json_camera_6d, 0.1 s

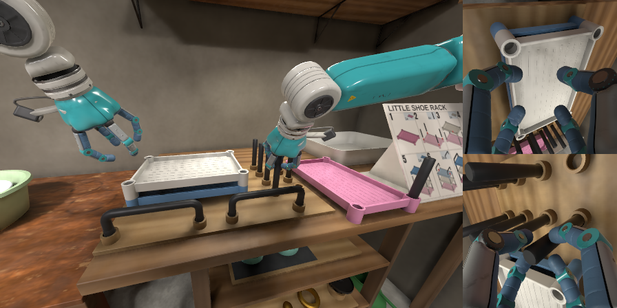R 127 17 426, 2 54 84, -70 61 -37, 27, tips 0 -19 123, 21 0 123, 0 22 123, -20 0 123. L -237 -17 339, 9 65 75, -85 -34 40, 50, tips 0 32 123, 32 0 123, 0 -32 123, -32 0 123. Base. Head -21 20. Camera 279, 0 -94 -34
{"right": {"position": [0.127, 0.017, 0.426], "rotation": [0.713, 0.584, -0.389, -0.701, 0.609, -0.371], "gripper": 0.027, "thumb": [0.000, -0.019, 0.123], "index": [0.021, 0.000, 0.123], "middle": [0.000, 0.022, 0.123], "ring": [-0.020, 0.000, 0.123]}, "left": {"position": [-0.237, -0.017, 0.339], "rotation": [-0.512, 0.681, -0.524, -0.854, -0.338, 0.396], "gripper": 0.050, "thumb": [0.000, 0.032, 0.123], "index": [0.032, 0.000, 0.123], "middle": [0.000, -0.032, 0.123], "ring": [-0.032, 0.000, 0.123]}, "base": [0.000, 0.000, 0.000], "head": [-0.367, 0.343]}

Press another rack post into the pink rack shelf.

{"right": {"position": [0.126, 0.019, 0.427], "rotation": [0.713, 0.583, -0.388, -0.701, 0.609, -0.372], "gripper": 0.019, "thumb": [0.000, -0.014, 0.123], "index": [0.017, 0.000, 0.123], "middle": [0.000, 0.018, 0.123], "ring": [-0.015, 0.000, 0.123]}, "left": {"position": [-0.237, -0.016, 0.339], "rotation": [-0.512, 0.681, -0.524, -0.854, -0.338, 0.396], "gripper": 0.051, "thumb": [0.000, 0.032, 0.123], "index": [0.032, 0.000, 0.122], "middle": [0.000, -0.032, 0.123], "ring": [-0.032, 0.000, 0.123]}, "base": [0.000, 0.000, -0.001], "head": [-0.365, 0.343]}
